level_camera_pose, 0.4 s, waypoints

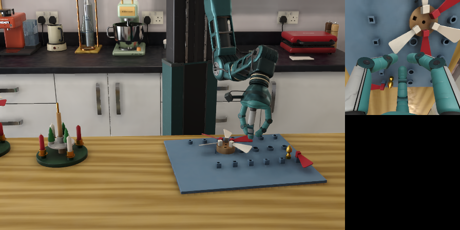R 258 511 1211, -4 100 0, 36 1 93, 21, tips 0 -19 152, 16 9 152, -16 9 152. Base. Camera 600, 0 35 94, 100 -1 0
R564628553496600500536501593021t500500500i500500500m500500500 B500500500

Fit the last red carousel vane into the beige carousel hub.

R598628541500600501575500566022i499500499
